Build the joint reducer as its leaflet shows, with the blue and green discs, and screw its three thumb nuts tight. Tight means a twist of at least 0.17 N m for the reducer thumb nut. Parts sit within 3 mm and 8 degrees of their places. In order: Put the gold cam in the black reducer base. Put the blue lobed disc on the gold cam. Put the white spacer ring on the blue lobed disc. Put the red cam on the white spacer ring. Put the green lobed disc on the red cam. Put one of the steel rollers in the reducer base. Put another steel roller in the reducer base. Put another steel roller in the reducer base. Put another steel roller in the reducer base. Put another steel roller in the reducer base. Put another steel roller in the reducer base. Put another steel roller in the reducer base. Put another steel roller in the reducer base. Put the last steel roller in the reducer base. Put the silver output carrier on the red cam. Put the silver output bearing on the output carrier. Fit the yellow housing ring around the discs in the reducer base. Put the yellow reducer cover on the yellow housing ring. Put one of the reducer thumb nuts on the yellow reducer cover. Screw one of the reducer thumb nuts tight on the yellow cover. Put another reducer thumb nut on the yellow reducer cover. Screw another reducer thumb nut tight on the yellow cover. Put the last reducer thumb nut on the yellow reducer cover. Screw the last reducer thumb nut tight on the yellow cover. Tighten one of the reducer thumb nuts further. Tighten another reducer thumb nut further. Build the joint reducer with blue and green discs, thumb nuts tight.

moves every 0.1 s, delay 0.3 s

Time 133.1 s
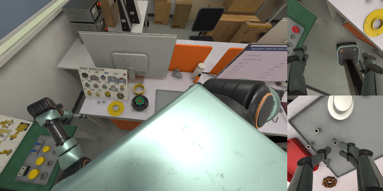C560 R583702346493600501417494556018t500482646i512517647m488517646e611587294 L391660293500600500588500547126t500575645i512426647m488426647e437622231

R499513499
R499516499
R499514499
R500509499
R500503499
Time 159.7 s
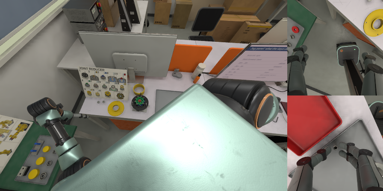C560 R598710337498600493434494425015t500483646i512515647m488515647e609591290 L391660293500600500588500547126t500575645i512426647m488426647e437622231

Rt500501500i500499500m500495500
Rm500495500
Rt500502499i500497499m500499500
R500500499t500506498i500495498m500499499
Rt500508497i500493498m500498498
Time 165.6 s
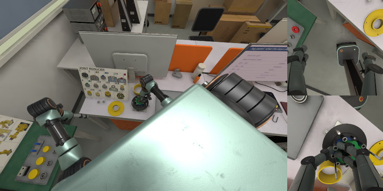C560 R502692350496600493413493452001t500490645i512511647m488505645e551627289 L392660293500600500588500547126t500575645i512426647m488426647e438622231

hold
hold
hold
hold
R499499499t500503499i500494498
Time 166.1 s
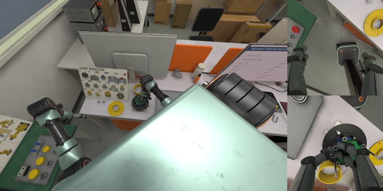C560 R502692350496600493413493452001t500490645i512512647m488505645e551627289 L392660293500600500588500547126t500575645i512426647m488426647e438622231

Rt500501499i500498499
Rt500499500i500501500m500501500
Rt500498500i500502500m500503500
Rt500497500i500504500m500504500
Rt500496500i500504500m500505500
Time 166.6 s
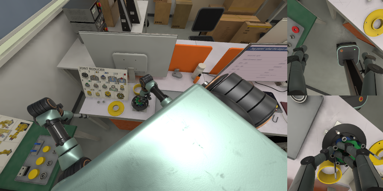C560 R501692350496600493413493452003t500489646i512512647m488505645e550627289 L392660293500600500588500547126t500575645i512426647m488426647e438622231

Rt500496500i500503500m500506501
Ri500501500m500506502
Ri500499500
Rm500503501
hold
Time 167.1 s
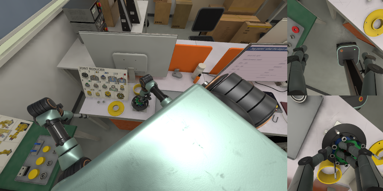C560 R501692350496600493413493452013t500484646i512517647m488511645e550627289 L392660293500600500588500547126t500575645i512426647m488426647e438622231

hold
R501497499m500501500
R502492499
R506488500500502500500t500498500i500502500m500502500
R519487501500511500500
R535489502500520500500t500499500
R549497503500525500500
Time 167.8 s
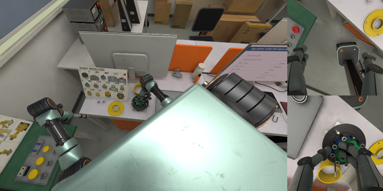C560 R502690349496600493413493452015t500483646i512515647m488515647e551627289 L392660293500600500588500547126t500575645i512426647m488426647e438622231

R557505504500527500500
R562509504500529500500
R560509504501529500500
R559509504501529500500
R560510504500530500500
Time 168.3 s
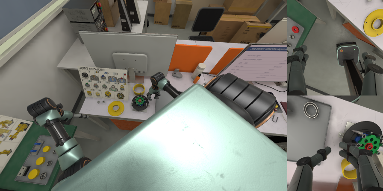C560 R522688351494600495401494486018t500482646i512517647m488517647e574621292 L392660293500600500588500547126t500575645i512426647m488426647e438622231

R561510504500531500500
R559509504500530500500
R559509503500529500500
R560510503501529499500
R560510504501530499500
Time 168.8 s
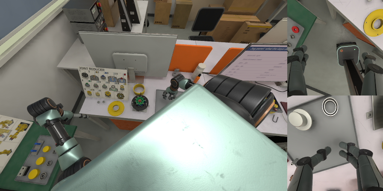C560 R555694354493600499409494541018t500482646i512517647m488517647e600601296 L392660293500600500588500547126t500575645i512426647m488426647e437622231

R558509504500529500500
R553508503500526500500
R545507502501522499500
R531504501501515499500
R519502500500510499500
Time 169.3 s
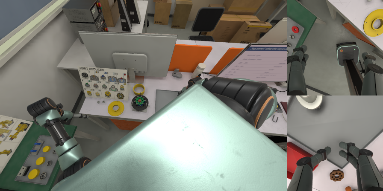C560 R587700357494600503445494583018t500482646i512517647m488517647e609588299 L392660293500600500588500547126t500575645i512426647m488426647e437622231

R508500500
R501499499500501500500
hold
hold
hold
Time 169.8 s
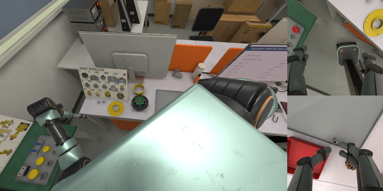C560 R602702359496600505468494595018t500482646i512517647m488517647e608588299 L391660293500600500588500547126t500575645i512426647m488426647e437622231

hold
hold
R499499498
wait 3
R500502499
R499507499
R499513499
R499516499
